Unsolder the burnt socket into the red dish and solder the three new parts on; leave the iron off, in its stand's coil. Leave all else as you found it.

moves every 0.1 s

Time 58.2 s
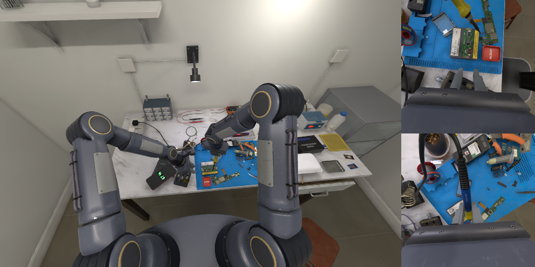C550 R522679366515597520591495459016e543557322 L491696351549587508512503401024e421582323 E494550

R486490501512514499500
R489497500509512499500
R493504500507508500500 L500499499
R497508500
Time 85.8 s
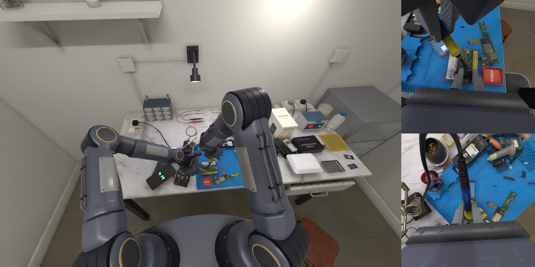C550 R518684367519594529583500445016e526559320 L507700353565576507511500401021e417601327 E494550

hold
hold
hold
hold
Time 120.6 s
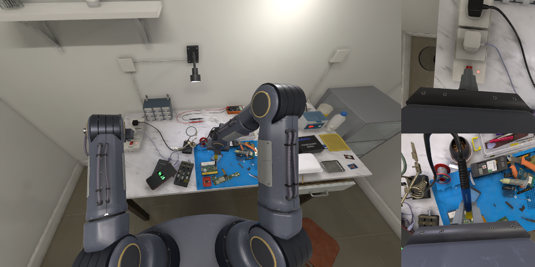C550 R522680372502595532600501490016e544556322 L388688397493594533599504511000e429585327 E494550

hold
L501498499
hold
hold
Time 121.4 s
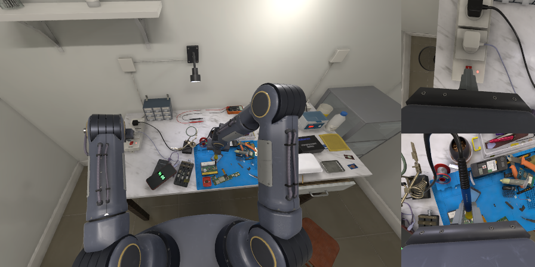C550 R522680372502595533600501490016e544556322 L388688397493594533599504511000e430585327 E494550

R501502499
R500504500501500500500
R501504500501500499500
R501503500502500499500
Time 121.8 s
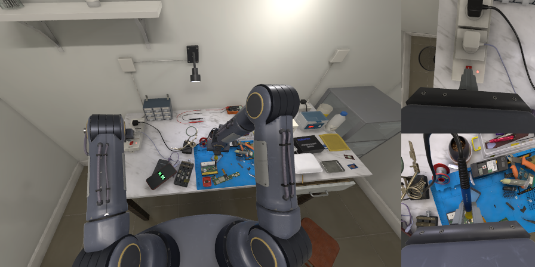C550 R522682372503594534600500490016e541557322 L388688397493594533599504511000e430585327 E494550

R501503500
hold
R501501500
R501501500
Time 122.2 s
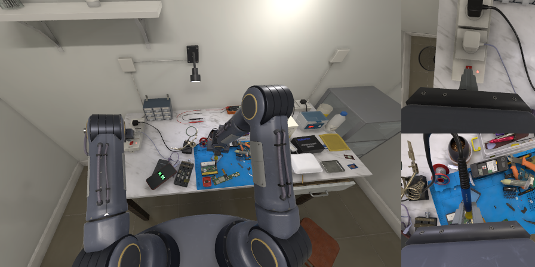C550 R523683373504594535600500490016e538558322 L388688397493594533599504511000e430585327 E494550

hold
R500501499
hold
R500501499
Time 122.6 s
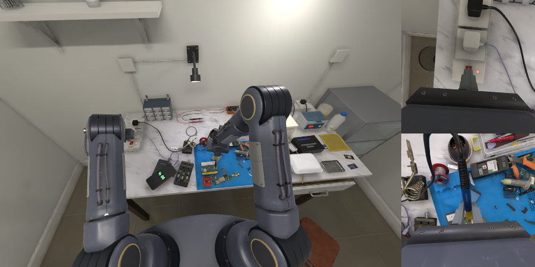C550 R522684373503594535600500490016e538558323 L388688397493594533599504511000e430585327 E494550

R501501500
hold
R501499499
hold
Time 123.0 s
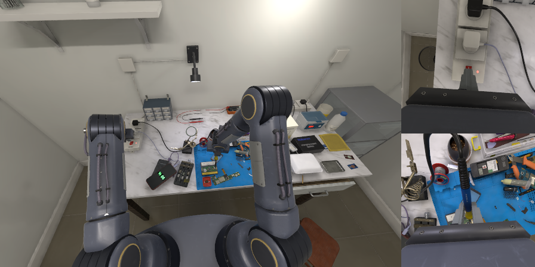C550 R523684373503594535600500490016e538558323 L388688397493594533599504511000e429585327 E494550

hold
hold
hold
hold
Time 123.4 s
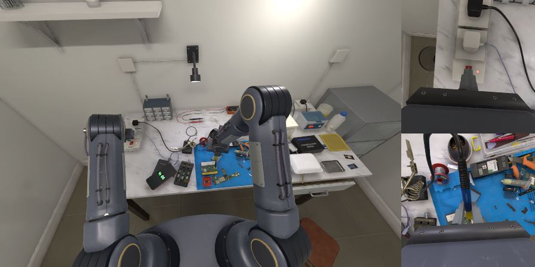C550 R523684373503594535600500490016e538558323 L388688397493594533599504511000e430585327 E494550

hold
hold
hold
hold
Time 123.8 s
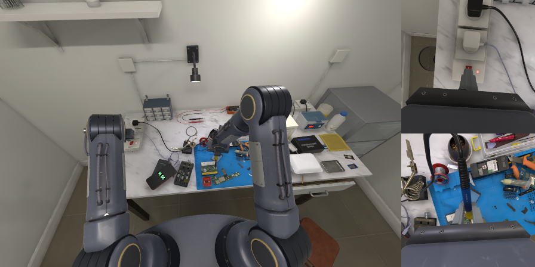C550 R523684373503594535600500490016e538558323 L388688397493594533599504511000e430585327 E494550

hold
R501500499
hold
hold
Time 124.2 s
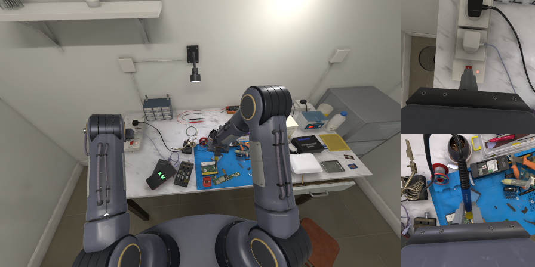C550 R523684373503594535600500490016e538558323 L388688397493594533599504511000e430585327 E494550

hold
hold
hold
hold
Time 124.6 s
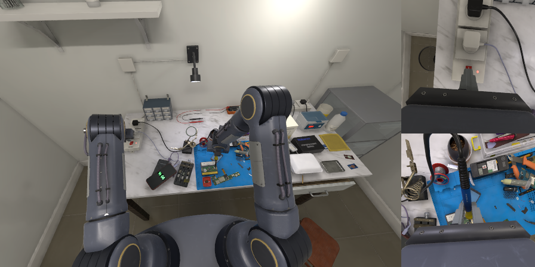C550 R523684373503594535600500490016e538558323 L388688397493594533599504511000e430585327 E494550

hold
hold
hold
hold
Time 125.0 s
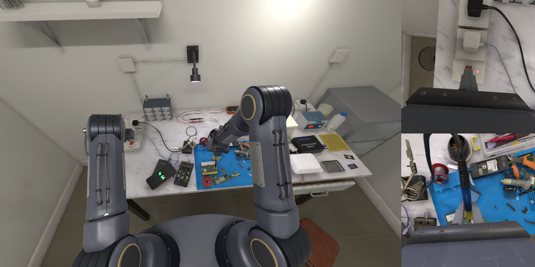C550 R523684373503594535600500490016e538558323 L388688397493594533599504511000e430585327 E494550

hold
hold
hold
hold
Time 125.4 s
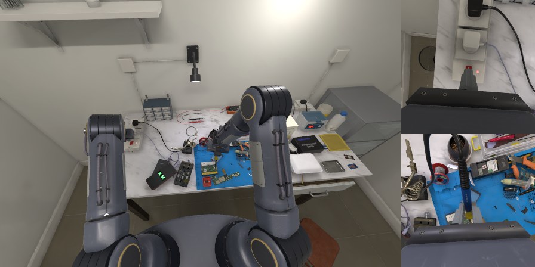C550 R523684373503594535600500490016e538558323 L388688397493594533599504511000e430585327 E494550

hold
hold
hold
hold
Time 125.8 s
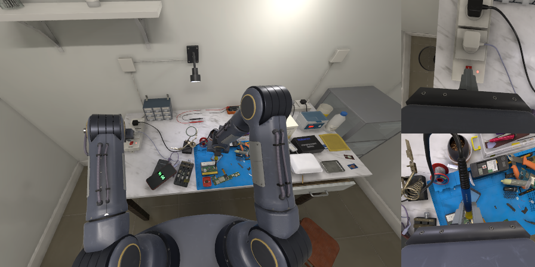C550 R523684373503594535600500490016e538558323 L388688397493594533599504511000e430585327 E494550

hold
hold
hold
hold
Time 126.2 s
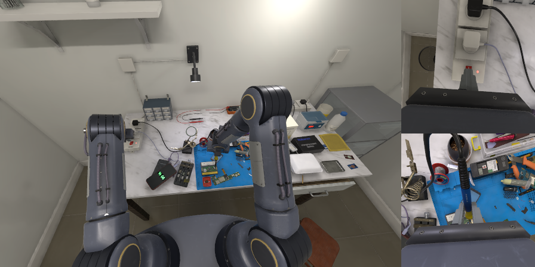C550 R523684373503594535600500490016e538558323 L388688397493594533599504511000e430585327 E494550

hold
hold
hold
hold
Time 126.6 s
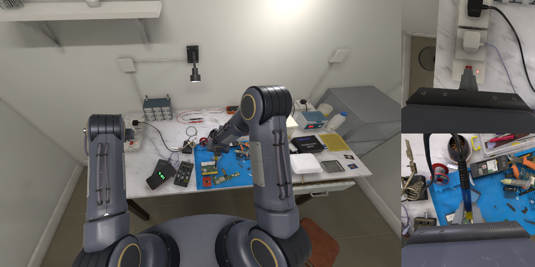C550 R523684373503594535600500490016e538558323 L388688397493594533599504511000e430585327 E494550

hold
hold
hold
hold
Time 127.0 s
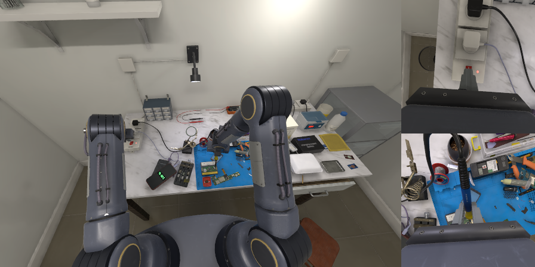C550 R523684373503594535600500490016e538558323 L388688397493594533599504511000e430585327 E494550

hold
hold
hold
hold
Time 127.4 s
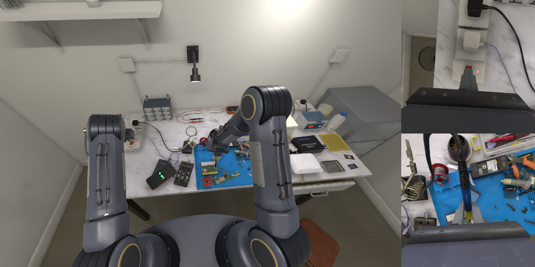C550 R523684373503594535600500490016e538558323 L388688397493594533599504511000e430585327 E494550

hold
hold
hold
hold
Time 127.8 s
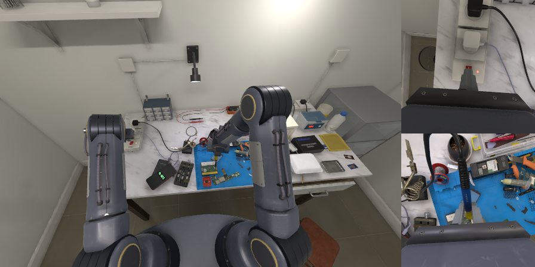C550 R523684373503594535600500490016e538558323 L388688397493594533599504511000e430585327 E494550

hold
hold
R501497502
R501494505500499500500
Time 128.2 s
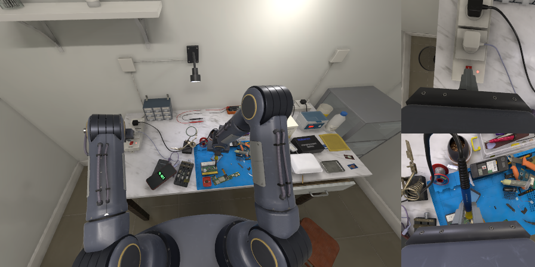C550 R523684373504594535600500490016e538558323 L388688397493594533599504511000e430585327 E494550

R498492506500496500500
R494492504500493501500
R488495501501488501500
R483497498501484500500
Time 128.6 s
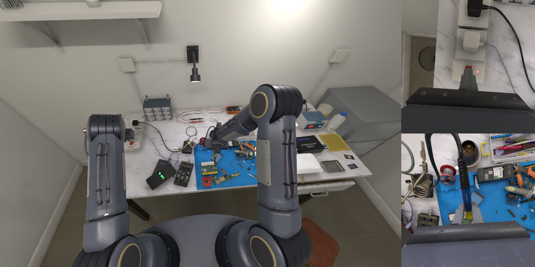C550 R519681375498594535600500504016e544558323 L388688397493594533599504511000e429585327 E494550

R480498496501481500500
R482499496500482500500
R487502494500486500500
R494505493500492500500
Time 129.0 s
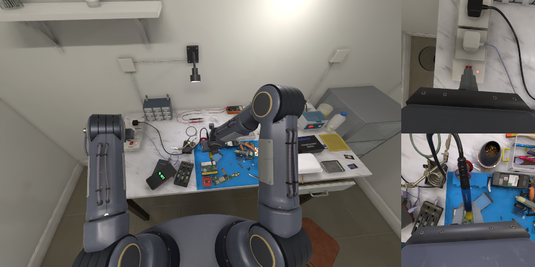C550 R512682373491594534596500527016e546559324 L388688397493594533599504511000e429585327 E494550

R498505493500496501500
R500504494
R501502496500500500500
hold
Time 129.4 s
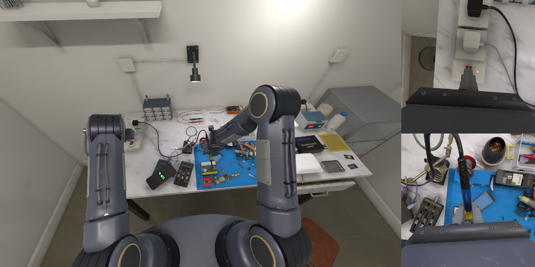C550 R512683372489594533596501529016e544559324 L388688397493594533599504511000e430585327 E494550

hold
hold
hold
hold
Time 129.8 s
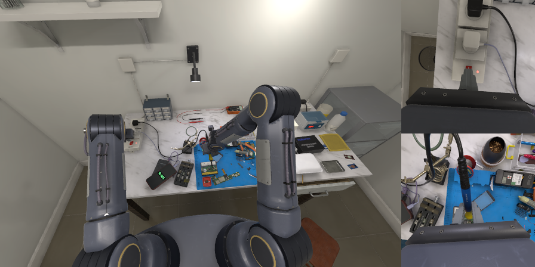C550 R512683372489594533596501529016e544559324 L388688397493594533599504511000e430585327 E494550

R500501499
hold
R501501499
R501501499
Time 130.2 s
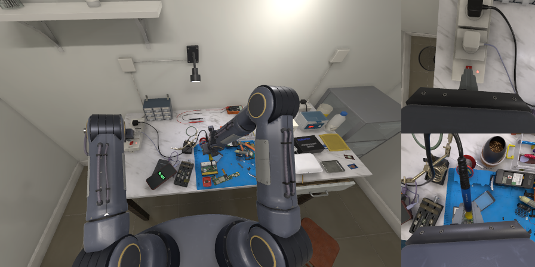C550 R512684372489594533596501529016e543560325 L388688397493594533599504511000e430585327 E494550

hold
hold
hold
R501499499
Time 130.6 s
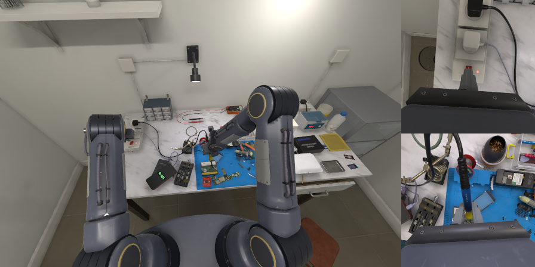C550 R512684372490594533596500529016e543560325 L388688397493594533599504511000e430585327 E494550

hold
hold
hold
hold
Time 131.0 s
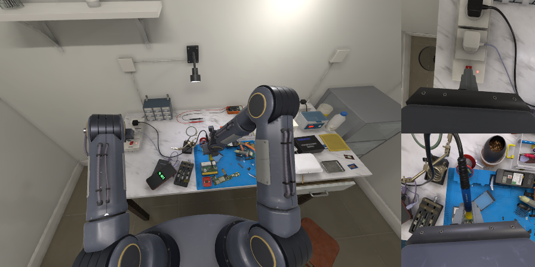C550 R512684372489594533596501529016e543560325 L388688397493594533599504511000e430585327 E494550

R500500499
hold
hold
hold
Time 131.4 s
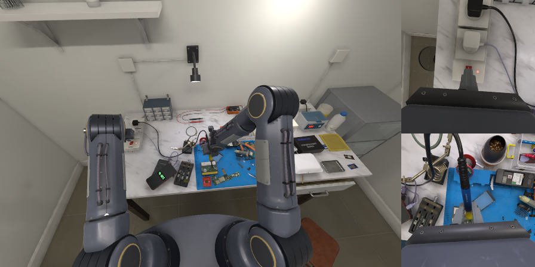C550 R512684372490594533596500529016e543560325 L388688397493594533599504511000e430585327 E494550

hold
hold
hold
hold
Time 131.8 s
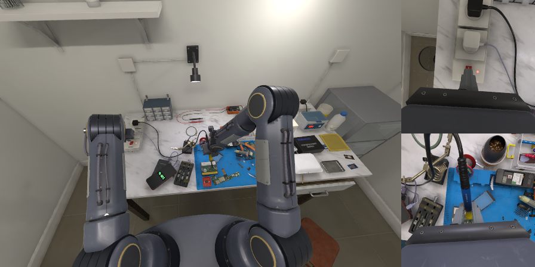C550 R512684372490594533596500529016e543560325 L388688397493594533599504511000e430585327 E494550

hold
hold
hold
hold
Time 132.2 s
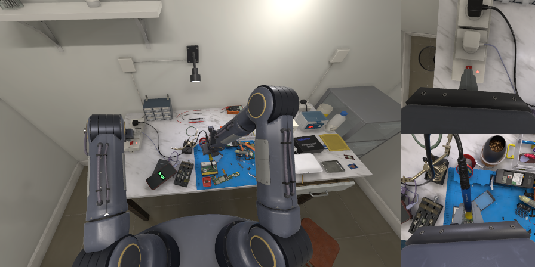C550 R512684372490594533596500529016e543560325 L388688397493594533599504511000e430585327 E494550

hold
hold
hold
hold
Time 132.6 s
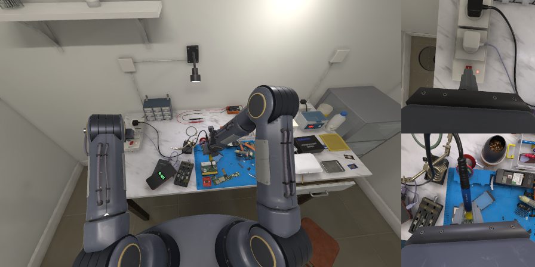C550 R512684372490594533596500529016e543560325 L388688397493594533599504511000e430585327 E494550

hold
hold
hold
hold
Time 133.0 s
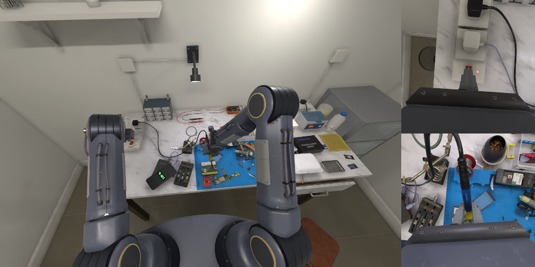C550 R512684372490594533596500529016e543560325 L388688397493594533599504511000e430585327 E494550

hold
hold
hold
hold
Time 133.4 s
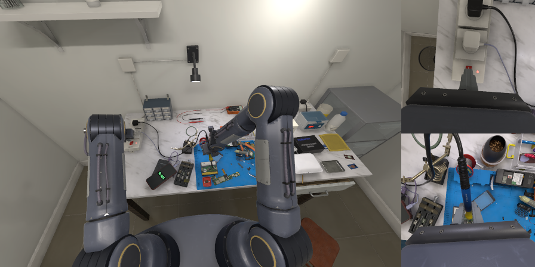C550 R512684372490594533596500529016e543560325 L388688397493594533599504511000e430585327 E494550

hold
hold
hold
hold
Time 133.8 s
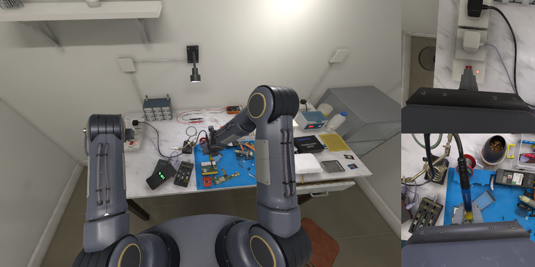C550 R512684372490594533596500529016e543560325 L388688397493594533599504511000e430585327 E494550

hold
hold
hold
hold
